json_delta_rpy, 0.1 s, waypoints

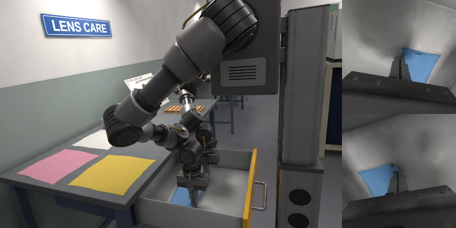R 228 -77 718, 0 0 -100, -100 3 0, 2. L 234 112 717, 0 0 -100, 100 -2 0, 3. Base. Camera -13 806 1288, 39 -88 -28, -92 -37 -10

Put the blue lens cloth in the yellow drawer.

{"right": {"position": {"x": -5.6, "y": 0.1, "z": -0.1}, "rotation": {"roll": 0.1, "pitch": -0.1, "yaw": -0.7}, "grip": 0.00}, "left": {"position": {"x": -7.0, "y": 0.1, "z": -0.1}, "grip": 0.05}, "base": {"forward": 0.3, "left": 0.0, "turn_left": -0.1}}
